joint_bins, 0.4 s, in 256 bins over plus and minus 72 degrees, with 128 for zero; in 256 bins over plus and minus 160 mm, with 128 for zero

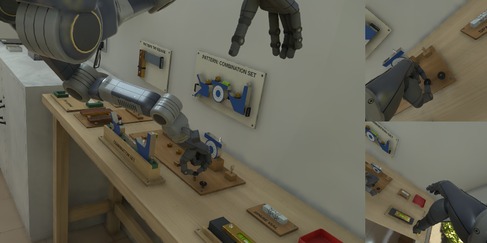R joints -27 107 55 109 -79 -113 -77, 411 -322 441, 0 0 -100, 100 0 0, 96, tips 15 -12 123, 21 106 124, 4 106 125, -13 107 122, -28 104 102. L joints 0 43 -72 69 6 -71 70, 523 -60 21, 0 0 -100, -100 0 0, 8, tips 17 -30 107, 18 -62 108, 7 -44 69, -10 -40 61, -21 -39 55. Torso joints 692. Base. Camera -96 -798 534, 56 75 -34, 82 -56 12

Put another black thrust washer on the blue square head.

128 128 128 128 128 128 128 255 128 128 128 128 128 128 128 128 128 128 128 128 128 128 128 133 135 131 148 135 108 122 0 128 128 128 128 128 128 128 128 125 127 127 126 128 127 127 129 128 128 128
